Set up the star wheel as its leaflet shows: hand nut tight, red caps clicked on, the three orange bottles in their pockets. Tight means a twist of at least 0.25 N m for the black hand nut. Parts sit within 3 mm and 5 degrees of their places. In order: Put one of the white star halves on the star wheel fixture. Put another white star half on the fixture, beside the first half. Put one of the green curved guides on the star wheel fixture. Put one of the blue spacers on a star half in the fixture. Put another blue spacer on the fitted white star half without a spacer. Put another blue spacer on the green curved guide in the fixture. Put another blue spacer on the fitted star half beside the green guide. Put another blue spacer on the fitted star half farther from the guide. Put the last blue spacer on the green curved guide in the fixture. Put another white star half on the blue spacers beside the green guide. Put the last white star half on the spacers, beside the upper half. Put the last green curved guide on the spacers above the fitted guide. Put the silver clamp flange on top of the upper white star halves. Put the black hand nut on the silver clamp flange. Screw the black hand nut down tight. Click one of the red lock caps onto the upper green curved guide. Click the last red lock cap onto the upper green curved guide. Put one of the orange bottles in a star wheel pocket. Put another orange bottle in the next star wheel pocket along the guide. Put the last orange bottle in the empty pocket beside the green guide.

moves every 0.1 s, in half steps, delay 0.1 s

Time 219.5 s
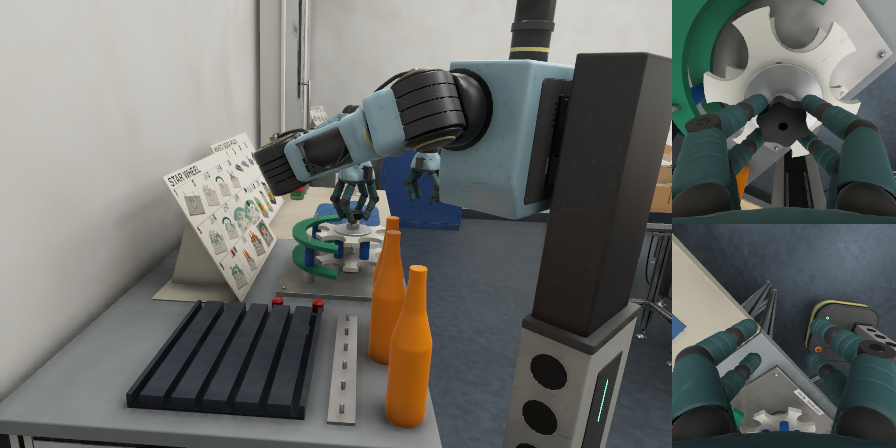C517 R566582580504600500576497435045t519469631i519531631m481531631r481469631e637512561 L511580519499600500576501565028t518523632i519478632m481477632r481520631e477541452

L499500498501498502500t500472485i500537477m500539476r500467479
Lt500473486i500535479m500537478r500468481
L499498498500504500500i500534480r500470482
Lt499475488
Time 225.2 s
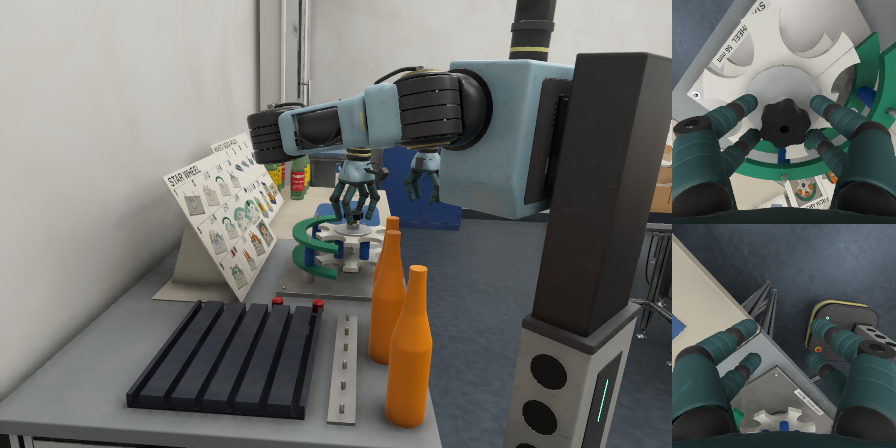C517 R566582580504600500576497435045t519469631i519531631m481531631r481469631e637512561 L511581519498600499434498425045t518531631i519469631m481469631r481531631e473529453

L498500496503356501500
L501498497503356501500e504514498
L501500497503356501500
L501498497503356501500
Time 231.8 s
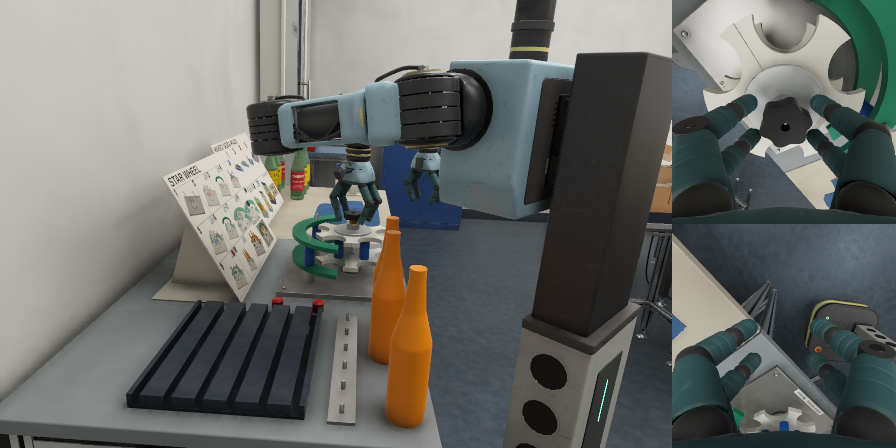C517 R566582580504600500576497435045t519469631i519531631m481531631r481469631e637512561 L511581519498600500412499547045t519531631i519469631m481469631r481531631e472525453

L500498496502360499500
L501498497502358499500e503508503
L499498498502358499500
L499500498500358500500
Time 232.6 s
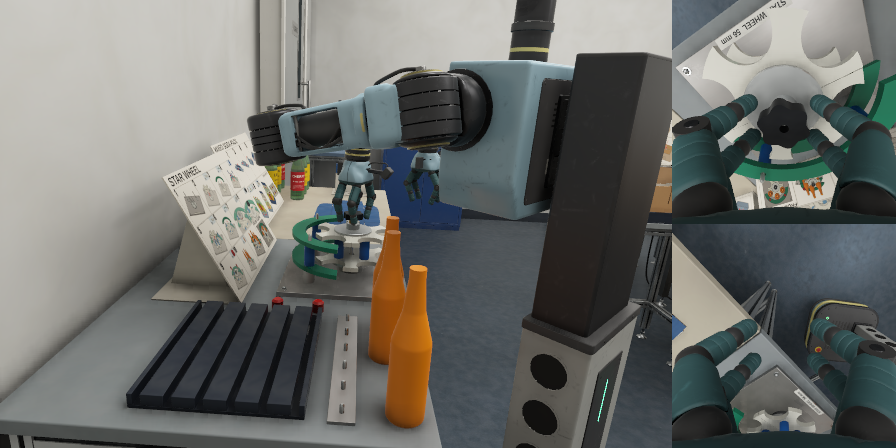C517 R566582580504600500576497435045t519469631i519531631m481531631r481469631e637512561 L511581519499600499456499410044t519530631i519470631m481470631r481530631e473529453

L500498496502400499500t500489500i500512500m500512500r500488500
L500500496502440499500t500499499i500504499m500503499r500496499
L500500496500476500500t500492496i500516494m500516493r500484494
L498500496500496500500t500483491i500529485m500531484r500471485
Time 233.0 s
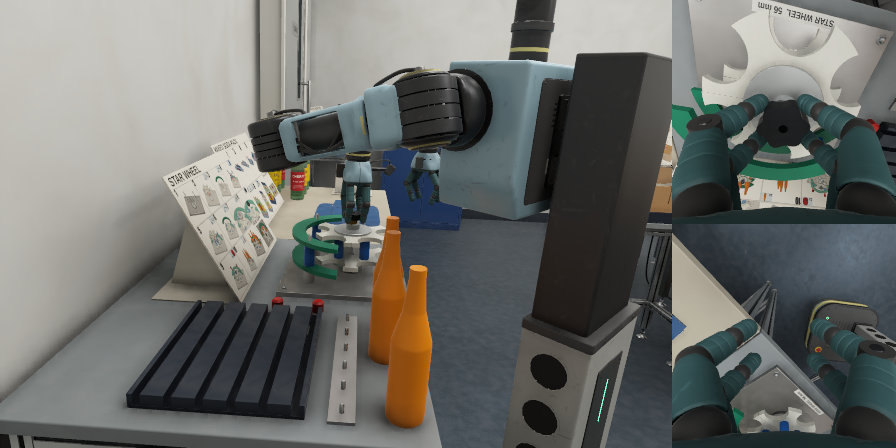C517 R566582580504600500576497435045t519469631i519531631m481531631r481469631e637512561 L511581519499600499516500401024t519519631i519479632m481478632r481521632e474531453

L498498496500504500500t500478488i500536479m500538478r500465479
Lm500536479
Lt499480490
Lt499481491
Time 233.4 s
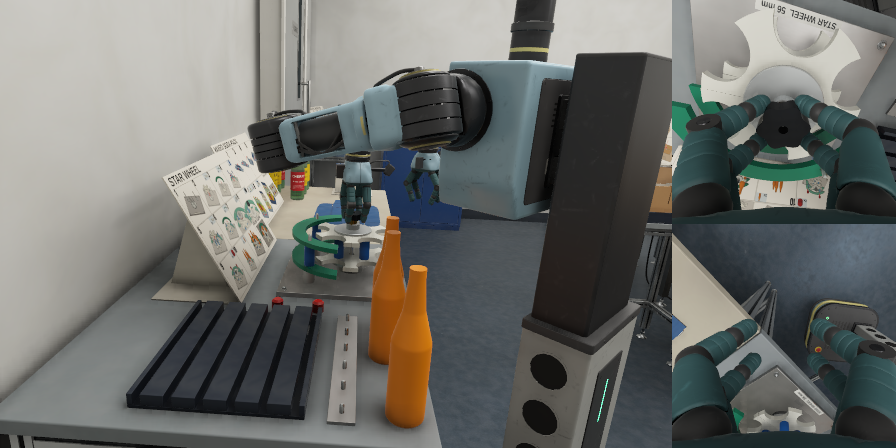C517 R566582580504600500576497435045t519469631i519531631m481531631r481469631e637512561 L511581519499600499518499402019t519516629i519481630m481480630r481519630e474532453

hold
hold
L500496496500544500500
L500496496500590500500
L500498496498624501500e498482505
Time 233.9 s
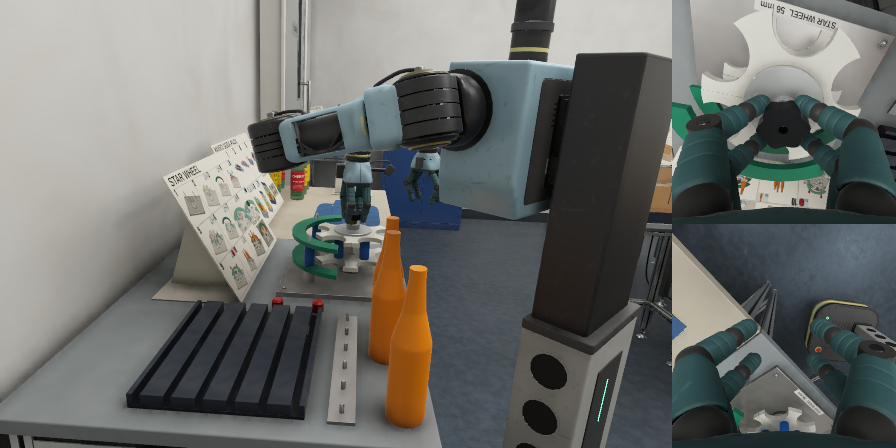C517 R566582580504600500576497435045t519469631i519531631m481531631r481469631e637512561 L511581519499600499513500401019t519516629i519481630m481480630r481519630e474532453

L501498497498636501500
L501496497497640499500
L501496497497638499500
L501496497497622499500
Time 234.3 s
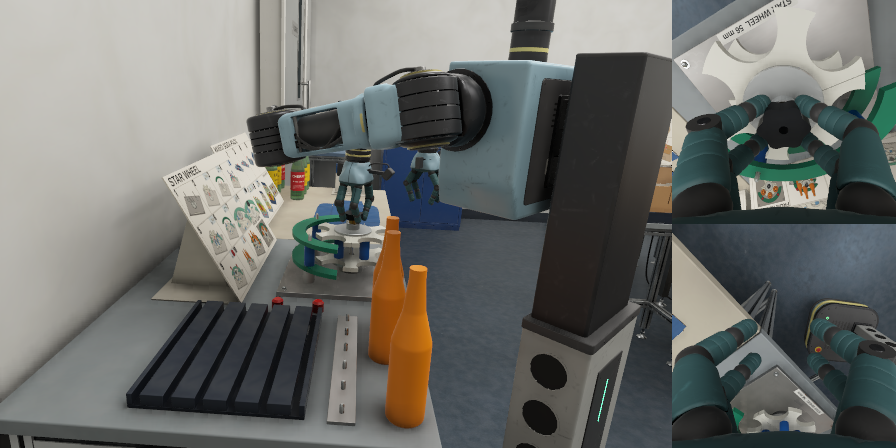C517 R566582580504600500576497435045t519469631i519531631m481531631r481469631e637512561 L511581519498600500444499417019t519516629i519481630m481481630r481520630e473529453

L501496497498602501500
L501496497498586501500e499488503
L501496497500576500500
L501496497500554500500m500533481r500464479
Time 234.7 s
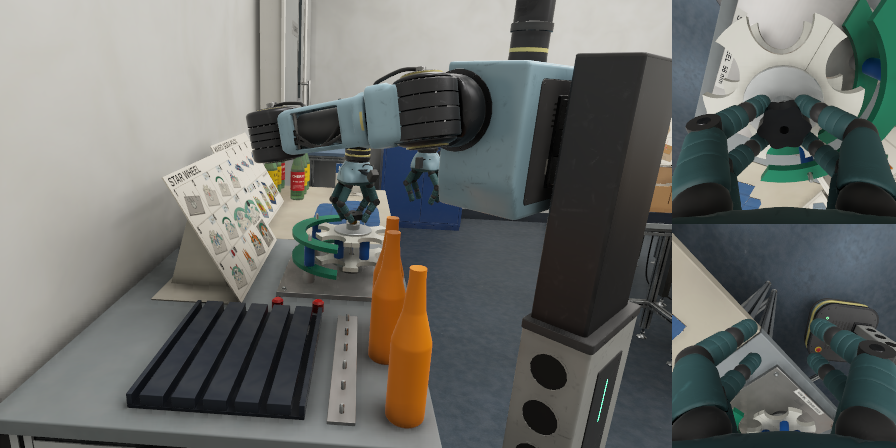C517 R566582580504600500576497435045t519469631i519531631m481531631r481469631e637512561 L511581519498600500407498464019t520516629i519481630m481482630r481520630e473528453

hold
hold
hold
hold
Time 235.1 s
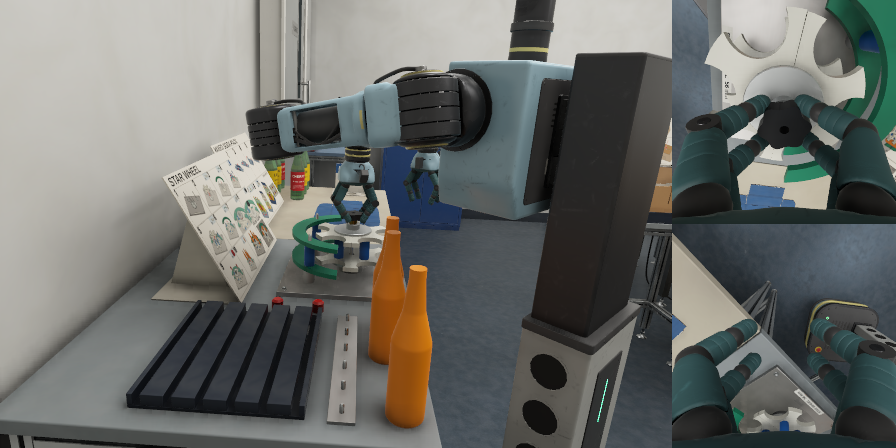C517 R566582580504600500576497435045t519469631i519531631m481531631r481469631e637512561 L511581519499600500401499486019t520516629i519481630m481482630r481521630e473527453

L501498497t499486494i500527486m500526487r500471486
L501500497t500495499i500510497m500509497r500489497
Lt500501500i500499500m500499500r500501500
L501496497t500503500i500497500m500497500r500503500
L501496497t500505500i500495500m500495500r500504500
L501492497t499511501i500490500m500489501r500509500
L500482496500502500500t499513501m500489501r500510500
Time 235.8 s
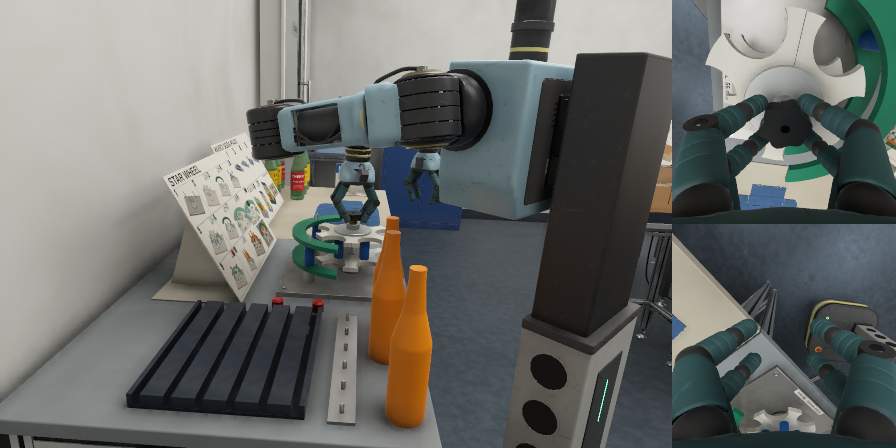C517 R566582580504600500576497435045t519469631i519531631m481531631r481469631e637512561 L511581519498600500401498487026t520520629i519477630m481479630r481525631e473527453

L502470490t499509501m500492500r500505500
L507456468500502500500m500497500
L513446441502504499500t499496500i500504500m500504500r500495500
L520446409502506499500e468480451
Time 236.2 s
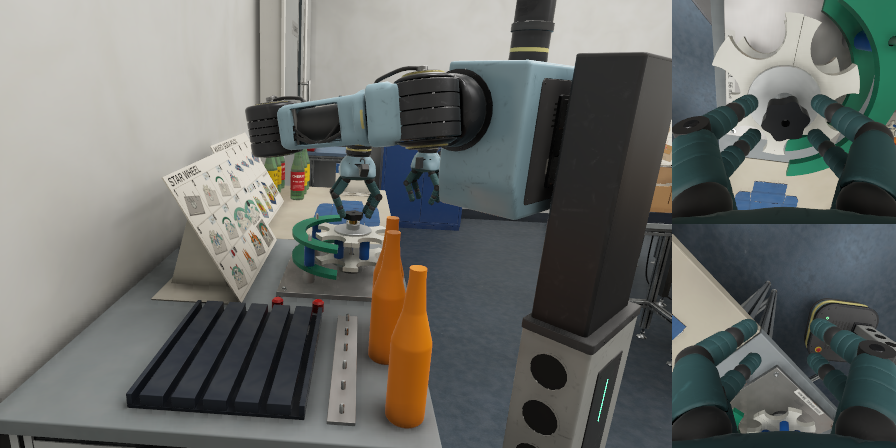C517 R566582580504600500576497435045t519469631i519531631m481531631r481469631e637512561 L512577518498600500401498488046t519531631i519469630m481469631r481532631e472525453

L519454383503508501500t500496500e463478434
L507466367503510501500t500497500i500505500m500505500r500495500
L490480364502510499500t500490498i500515496m500515496r500484496
L469504371502510499500t500497500i500505499m500506499r500494499
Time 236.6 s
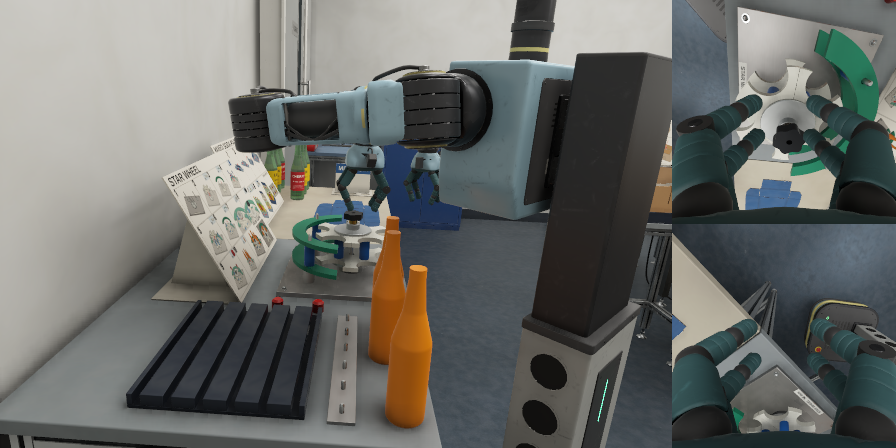C517 R566582580504600500576497435045t519469631i519531631m481531631r481469631e637512561 L515569502498600503400498492037t519527631i519474631m481474631r481527631e466522442

L456530386502508499500t500501501i500497501m500497501r500502501
L446564408502510499500
L443592429502510499500
L440612446502510499500
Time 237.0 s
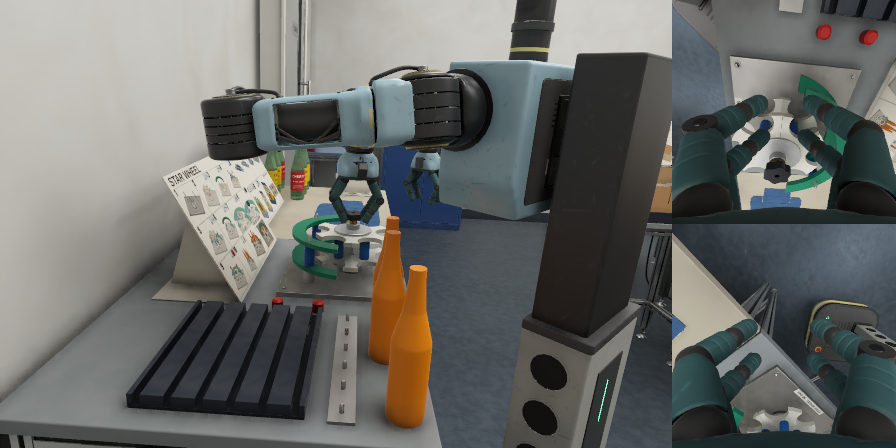C517 R566582580504600500576497435045t519469631i519531631m481531631r481469631e637512561 L509573483499600505400499497032t519525631i519477630m481477631r481523631e461523421

L440622455504510498500i500499500m500499500r500501500
L441622459504508498500
L445616462504508500500
L455596465503506501500
